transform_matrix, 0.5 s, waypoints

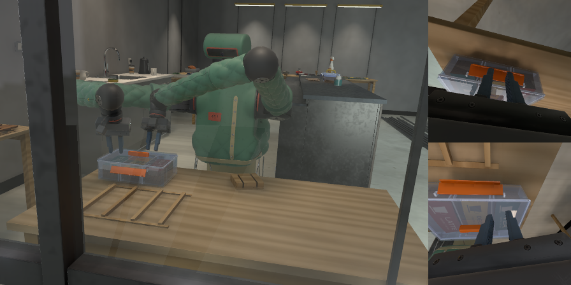R 671 -290 919, -33 -10 -94, 29 -96 0, 25. L 471 -236 881, 44 0 -90, -1 100 0, 24. Base. Camera 1797 308 1271, -95 -20 -25, -22 97 4
right matrix: 0.901 0.287 -0.326 0.671 0.269 -0.958 -0.100 -0.290 -0.341 0.003 -0.940 0.919; gripper: 0.025
left matrix: -0.899 -0.007 0.437 0.471 -0.007 1.000 0.002 -0.236 -0.437 -0.001 -0.899 0.881; gripper: 0.024
base: 0.000 0.000 0.000

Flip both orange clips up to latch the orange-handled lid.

right matrix: 0.897 0.006 -0.443 0.727 0.007 -1.000 -0.001 -0.235 -0.443 -0.002 -0.897 0.871
left matrix: -0.899 -0.007 0.438 0.470 -0.007 1.000 0.002 -0.236 -0.438 -0.001 -0.899 0.880
